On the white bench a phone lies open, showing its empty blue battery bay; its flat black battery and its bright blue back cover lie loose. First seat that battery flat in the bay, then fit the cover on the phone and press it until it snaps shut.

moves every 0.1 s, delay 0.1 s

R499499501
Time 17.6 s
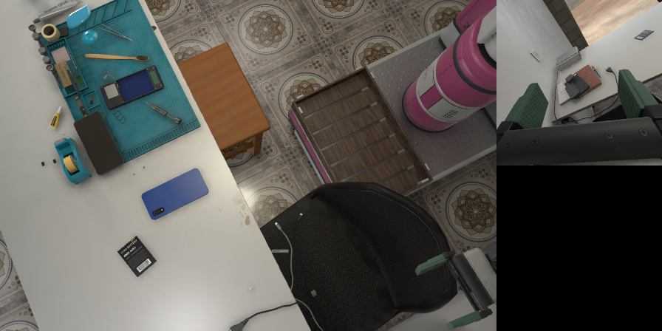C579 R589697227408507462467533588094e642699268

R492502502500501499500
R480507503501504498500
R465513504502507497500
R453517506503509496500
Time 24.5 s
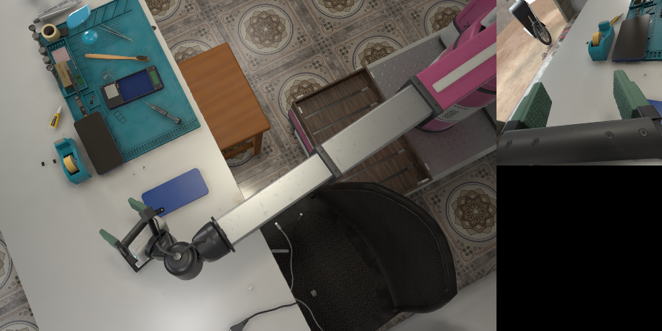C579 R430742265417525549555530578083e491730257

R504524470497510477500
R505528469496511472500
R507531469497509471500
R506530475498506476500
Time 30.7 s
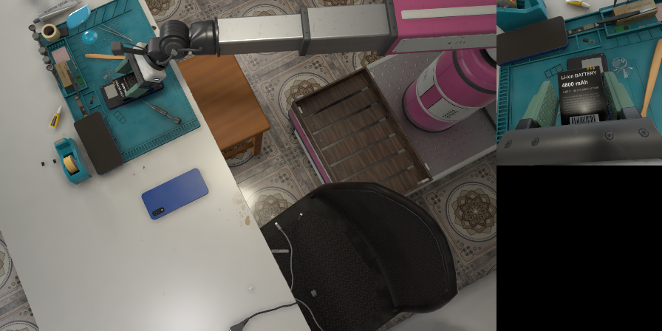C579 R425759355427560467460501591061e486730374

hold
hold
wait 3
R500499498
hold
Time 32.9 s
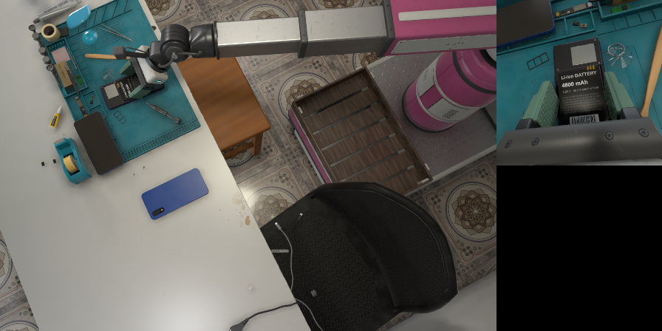C579 R425767357428562469460500592061e485736375

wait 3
R500499499500500500510
R500499499500500500508
hold
hold
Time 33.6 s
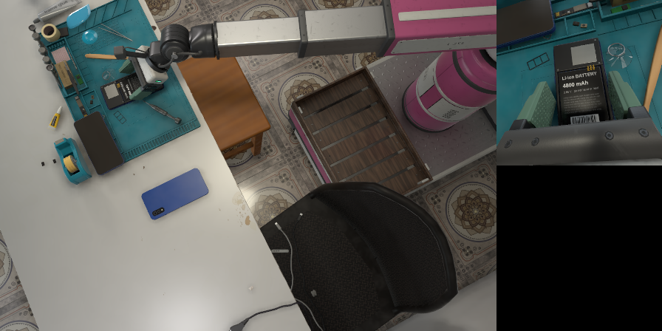C579 R425767357428562469460500592071e485736375

hold
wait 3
R502489495
R505478488501499500500
R511471475501498501500
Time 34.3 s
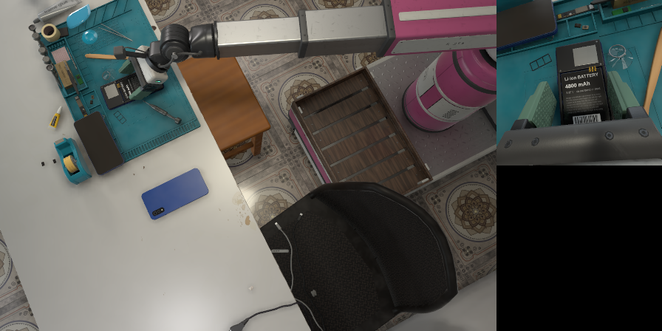C579 R426764356428562469460500592069e486735374

R516473462500496501500
R521478450500494501500
R524486444500493501525
R526493440500492500500
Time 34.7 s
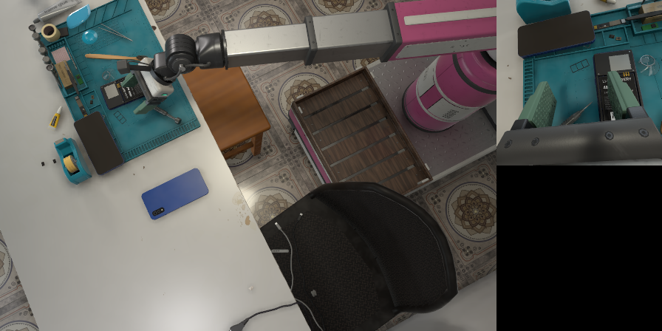C579 R433755340429562465454499589069e491726364

R526497440500492499500
R526499440501492499500
R526501440501493499500
R526504440500492498500
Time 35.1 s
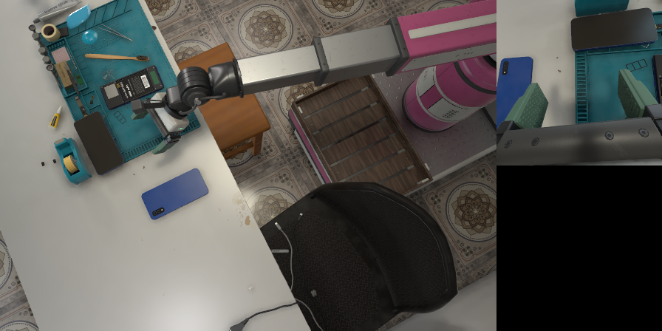C579 R443754316434562458445498584094e499724345

R526508441500492498500
R524513446501493498500
R522516452501494498500
R516517463500496498500
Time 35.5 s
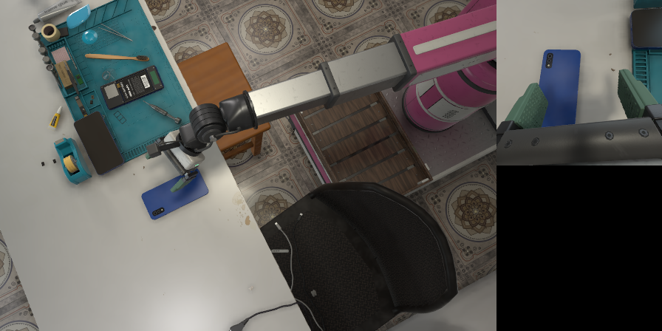C579 R453758293440565453437498578094e506726327

R512516473500497498500
R506509486
hold
hold
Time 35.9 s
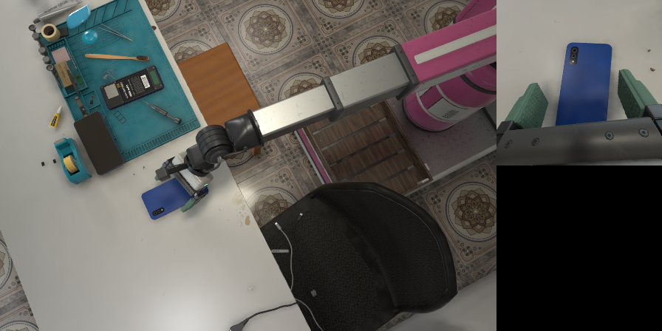C579 R458763283443566451435500576094e509731318

hold
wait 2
R499500502
hold
hold
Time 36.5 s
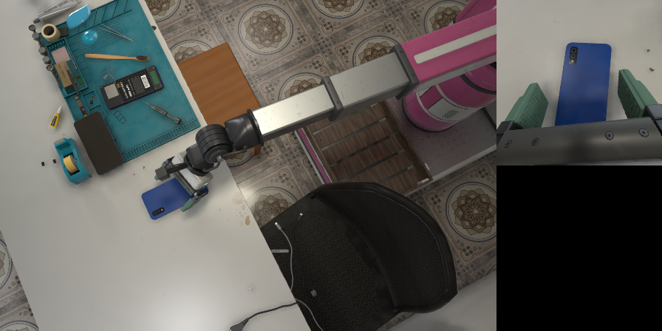C579 R458763284443566451435500576094e509731318

hold
R497504497
R494509494
R493512494
R496511497
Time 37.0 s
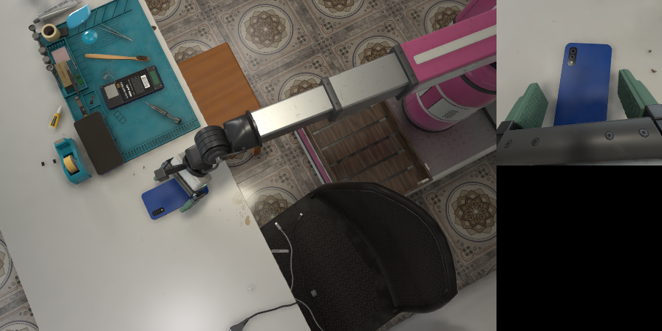C579 R456765283443566451435500576094e507733317

R499508500
R500504500
R500502500
hold
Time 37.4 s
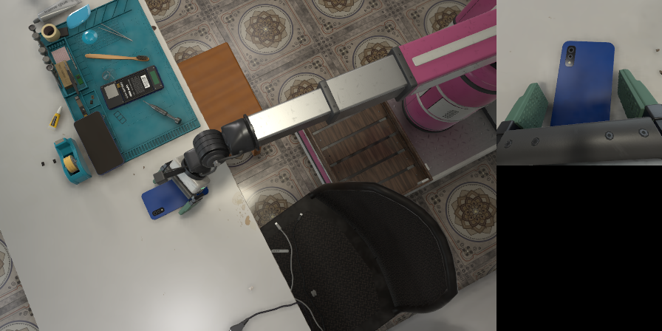C579 R456769282443566451435500576094e506736316

R500500500500500500482
hold
hold
hold
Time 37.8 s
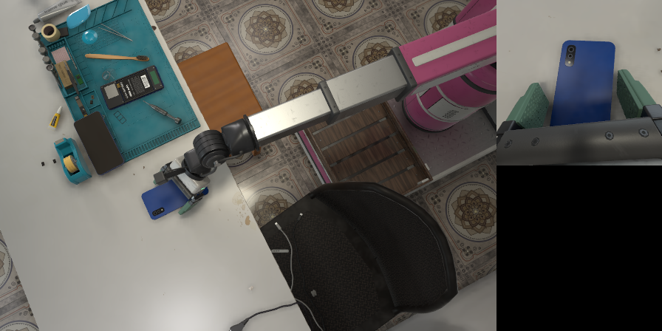C579 R456769282443566451435500576080e506737316

hold
hold
R498488504
R495477510
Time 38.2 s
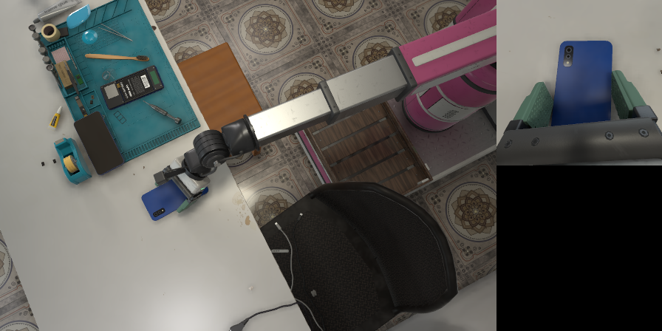C579 R456769282443566451435500576078e506736316

R489468522499501502500
R484468533499502503500
R479473544499503502500
R475481552500503501500
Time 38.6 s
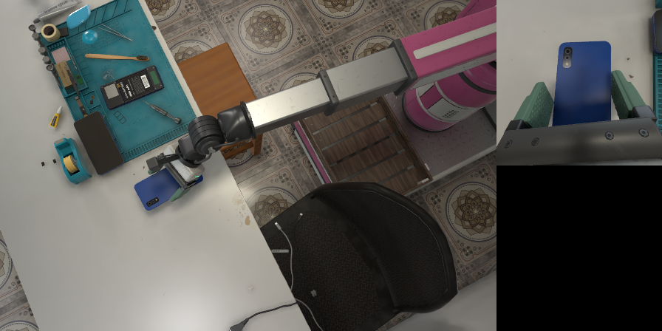C579 R452759290441564451436499577078e504728323

R473490556500502501500
R473495557500502501500
R473499557500502500500
R473501557
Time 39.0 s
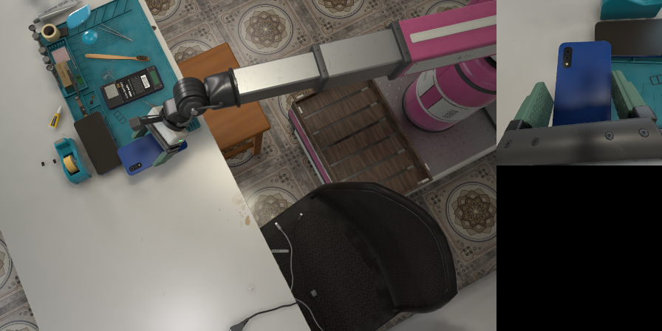C579 R441754312439563453438499579078e496724342

R473504557501502499500
R474508556
R476513552501502499500
R478516546500502498500
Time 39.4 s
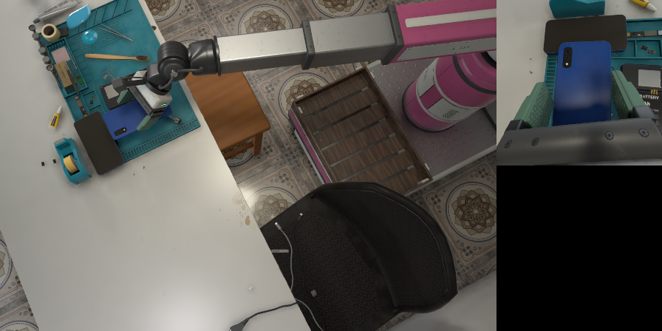C579 R431755335438564454440499580078e485725361

R483517535500502498500
R488515525
R494509513
hold
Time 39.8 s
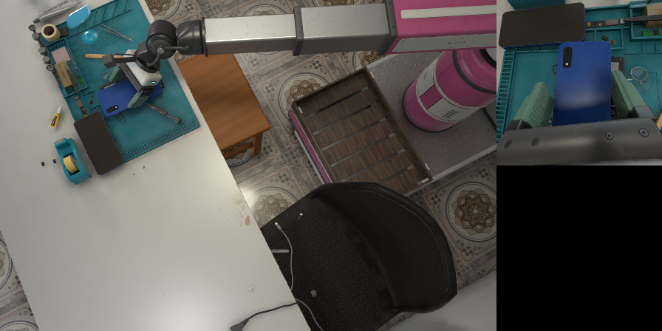C579 R423762350439565455441500581078e478730374

hold
hold
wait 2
R501499498
hold
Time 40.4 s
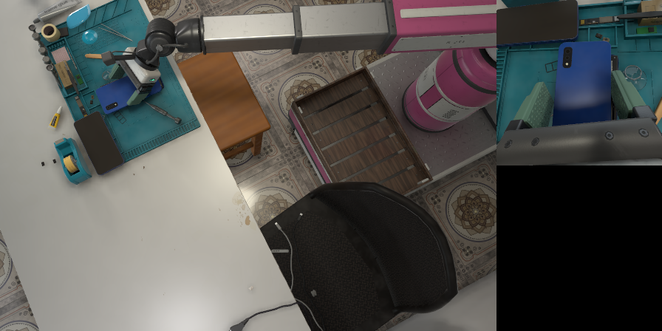C579 R423763352439565456442500581078e478731376

hold
hold
R500501506500502500500
R501503511500503500500
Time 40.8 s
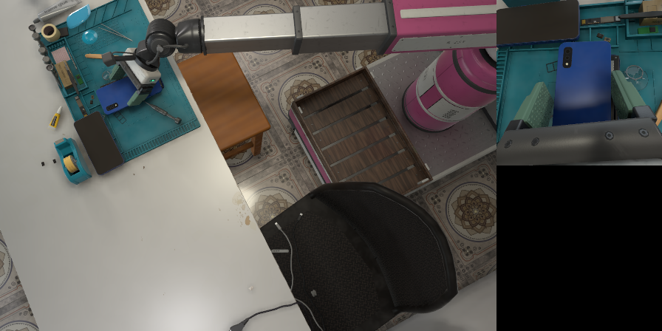C579 R423763351439565456442500581078e478731375

R501505512500503500500
R500506507500502500500
R500506503
R500505501
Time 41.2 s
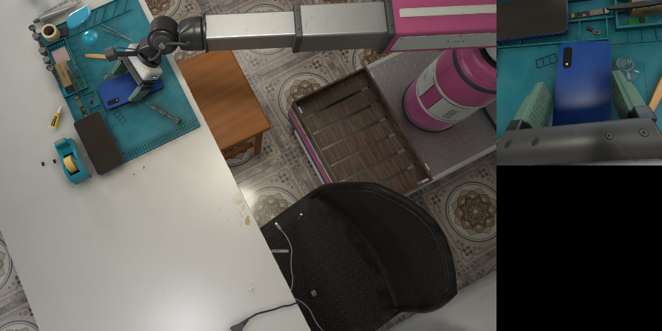C579 R423765355437565458445500583078e479733378

R500503500
R500502499
R500502499
hold
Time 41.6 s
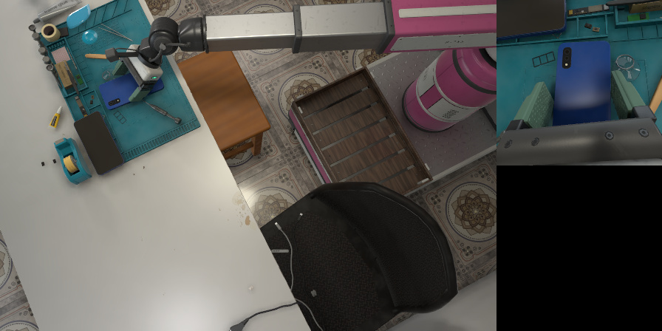C579 R423767356437565458445500583077e479734378

hold
hold
R500499500500500500500
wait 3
R500500499500500500512
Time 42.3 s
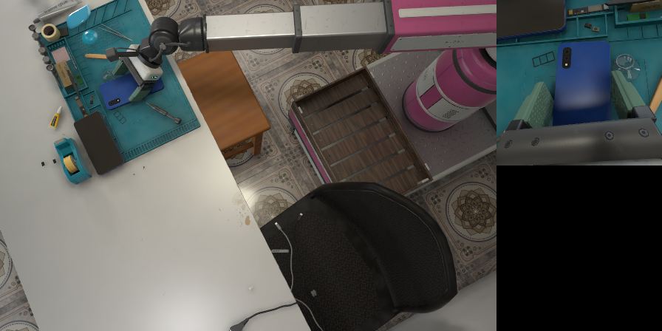C579 R423767356437565458445501583077e479735378

hold
hold
hold
R500497500
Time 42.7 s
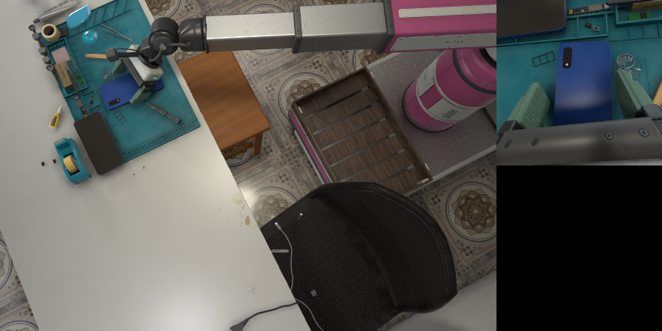C579 R423767356437565458445501583089e479735378

R500495500501500500500
R500493499
R500494499
R500496499
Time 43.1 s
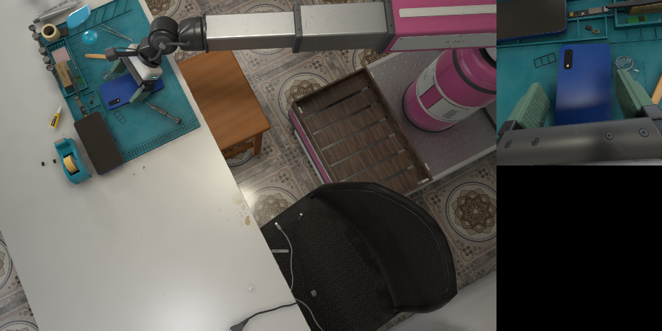C579 R423765355437565458445500583089e479733378

R500498500
R500499500500500500467
hold
hold
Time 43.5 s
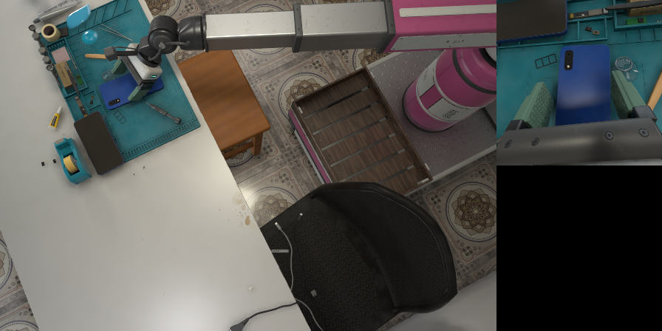C579 R423765356437565458445500583062e479733378

hold
R500500499500500500494
R500502499
R500503500
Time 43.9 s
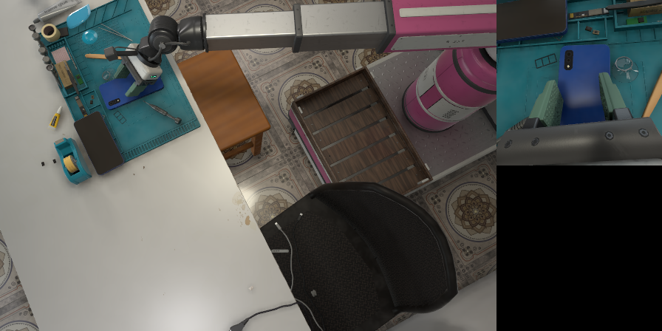C579 R423765355437565458445500583050e479733378

R500504500
R500505500
R500505499
R501506500
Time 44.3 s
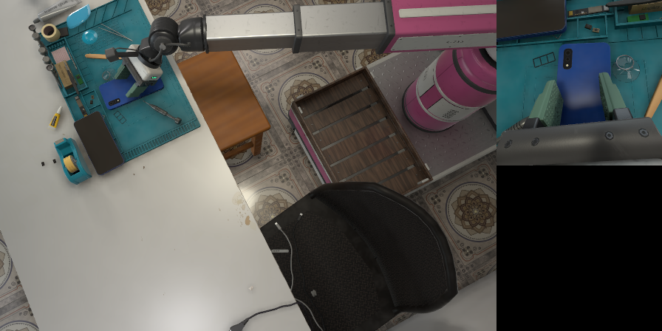C579 R423766356437565458445500584050e479734378

R500507499
R500508499
hold
hold
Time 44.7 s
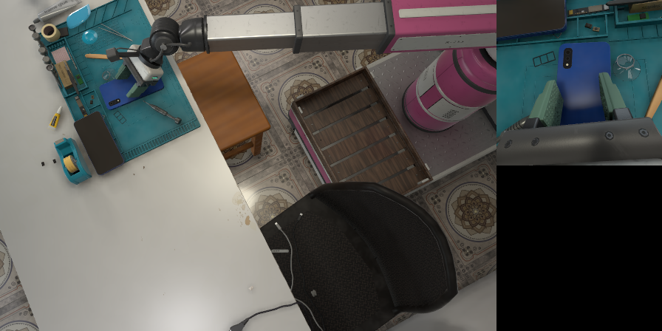C579 R423767356436565458445500584050e479735378

hold
R500495499501500500500
R501482500
R503467502500500500500
R507459504500500500540
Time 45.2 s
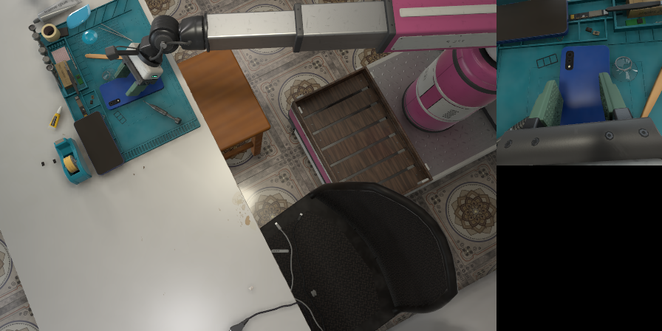C579 R424763356436565458445500584050e480732378

R512456508500500500540
R517459510500500500533
R516467510
R513476508
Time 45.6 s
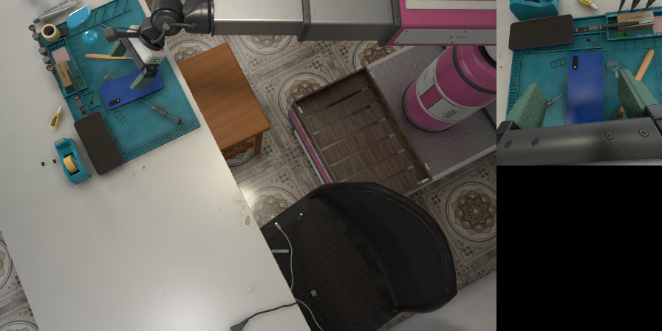C579 R429746359436565458445500584094e484718381

R507487505
hold
hold
hold
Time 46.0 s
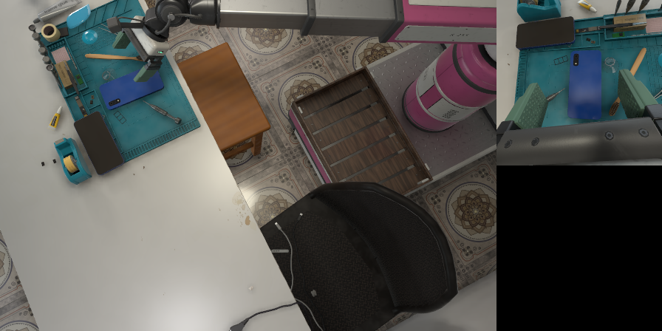C579 R432742361436565458445500584094e488712383

hold
hold
hold
hold
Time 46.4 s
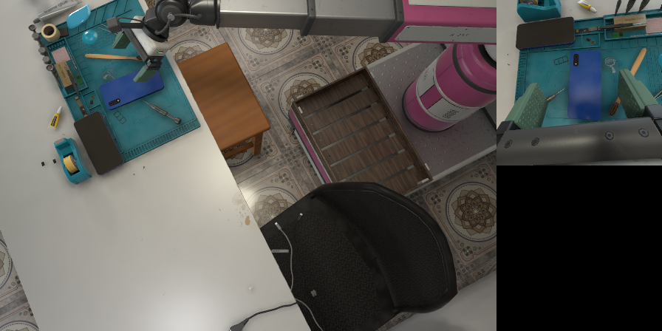C579 R431742361436565458445500584094e488712383

hold
hold
hold
hold
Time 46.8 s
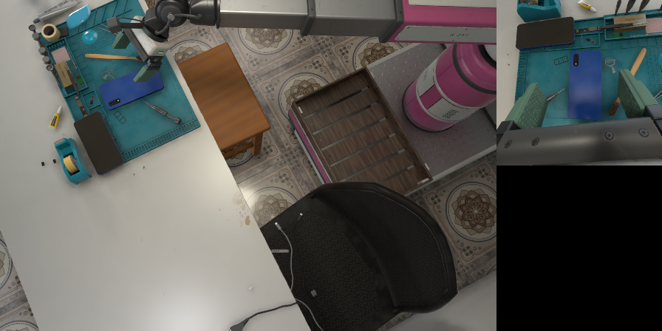C579 R431742361436565458445500584094e488712383

done
